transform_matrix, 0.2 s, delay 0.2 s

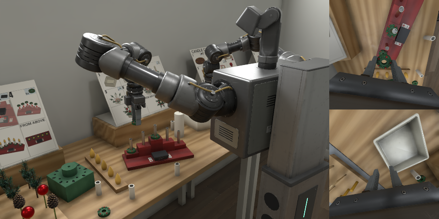R 558 -181 892, 0 0 -100, 28 96 0, 30. L 410 345 962, 1 1 -100, -99 12 -1, 39. Base. Camera -599 803 1432, 80 -48 -36, -52 -86 -2
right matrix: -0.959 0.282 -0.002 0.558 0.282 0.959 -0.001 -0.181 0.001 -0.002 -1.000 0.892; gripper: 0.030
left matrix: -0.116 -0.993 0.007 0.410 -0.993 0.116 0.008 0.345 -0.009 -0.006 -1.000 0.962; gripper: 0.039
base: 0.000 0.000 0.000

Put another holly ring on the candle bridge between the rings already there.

right matrix: -0.959 0.282 -0.001 0.558 0.282 0.959 -0.002 -0.181 0.001 -0.002 -1.000 0.892
left matrix: -0.203 -0.979 0.001 0.404 -0.979 0.203 0.001 0.334 -0.001 -0.001 -1.000 0.954; gripper: 0.029
